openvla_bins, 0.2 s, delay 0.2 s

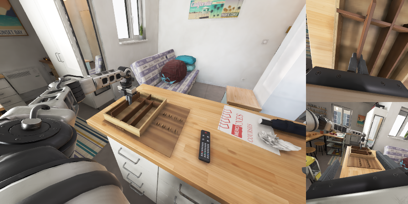R 324 82 211, -82 -26 51, 50 -78 39, 110. L -160 3 707, 1 82 58, 87 28 -41, 5. Base. Camera 471, 0 -83 -56

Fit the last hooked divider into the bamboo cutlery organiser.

128 128 128 128 128 128 255 128 131 130 130 128 128 1 128 128 128
